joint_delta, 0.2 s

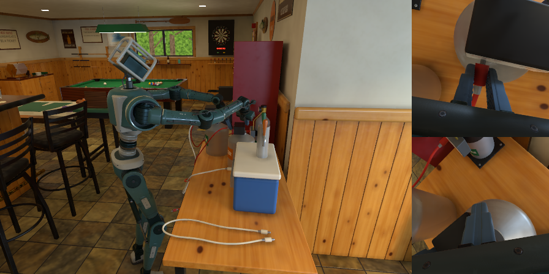R joints 79 20 -58 43 76 -67 -10, 726 -166 1095, 45 38 -80, 48 -87 -14, 0. L joints 93 -10 -101 40 94 -60 18, 634 -114 1065, 36 -25 -90, -57 -82 1, 17. Torso joints 486. Base. Camera -209 -1473 1605, 41 84 -36, 90 -44 -1

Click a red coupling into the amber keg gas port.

R489515498545498490526501 L484450511401506497447483 B500500500
